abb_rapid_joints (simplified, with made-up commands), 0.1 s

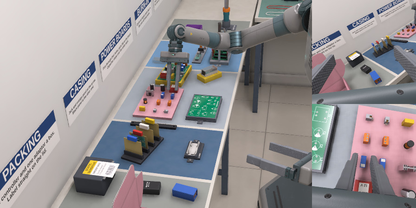R joints 51 30 -34 86 -107 93 -44, 693 -168 825, 9 51 -86, 98 -18 0, 27. L joints -10 39 72 106 116 -91 120, 381 593 1038, 82 -57 -7, -57 -77 -28, 128. Torso joints 630. Base. Camera 549 1652 1871, 11 -84 -53, -99 -8 -7
T_ROB_R: MoveAbsJ [50.6,29.6,-34.0,85.9,-106.8,93.4,-43.9], v10, fine, tool0;
T_ROB_R: g_MoveTo 27.0;
T_ROB_L: MoveAbsJ [-10.2,38.6,72.3,106.3,115.9,-90.5,119.8], v10, fine, tool0;
T_ROB_L: g_MoveTo 128.0;
Set_torso [630.2];
Set_base [0.0,0.0,0.0];

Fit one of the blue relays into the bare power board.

T_ROB_R: MoveAbsJ [49.4,29.4,-34.5,85.2,-107.5,91.9,-45.0], v60, fine, tool0;
Set_base [-0.1,0.0,0.0];
